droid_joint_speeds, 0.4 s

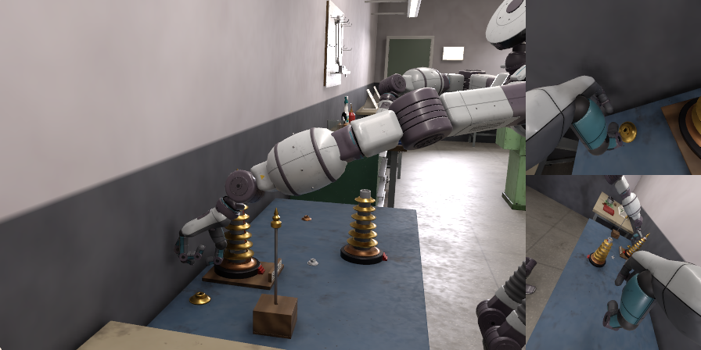R joints 137 82 -114 128 114 -54 -35, 505 -268 327, 1 3 -100, 29 96 3, 23, tips 24 28 133, 25 88 135, 9 54 93. L joints 110 46 -122 49 94 -28 26, 937 585 97, 2 1 -100, -97 -25 -2, 13, tips 24 -35 133, 26 -82 136, 9 -54 93. Torso joints 484. Base. Camera 464 1707 603, 26 -94 -21, -96 -26 1

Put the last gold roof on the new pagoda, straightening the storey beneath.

[0.00, 0.00, 0.00, 0.00, 0.00, 0.00, 0.00, 0.81, 0.000, 0.000, 0.000, 0.000, 0.000, 0.000, 0.000, 0.000, 0.000, -0.15, -0.09, -0.01, -0.16, 0.13, 0.11, -0.09, 0.89, 0.000, 0.000, 0.000, 0.000, 0.000, 0.000, 0.000, 0.000, 0.000, -0.001, 0.000, 0.000, 0.000]
